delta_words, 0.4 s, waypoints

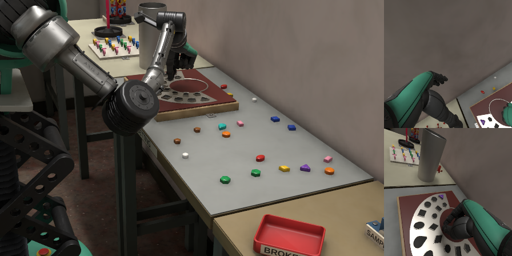R -44 494 1411, -17 98 11, 43 -3 90, 0, tips 15 40 125, 16 53 126, 6 44 69, -10 41 62, -21 39 56. L 18 192 1538, 0 100 0, -92 0 -39, 96, tips 15 12 123, 21 -106 124, 4 -106 125, -12 -107 122, -28 -104 102. Base. Camera 563, 1 42 91, 100 -3 0

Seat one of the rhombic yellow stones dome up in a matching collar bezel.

R right 73 up 21 away 6 tipnear 2 ccw 14 tipright 5 open 17t500485500i498517500m500500504r500500503l500500504 L right 0 B500500500
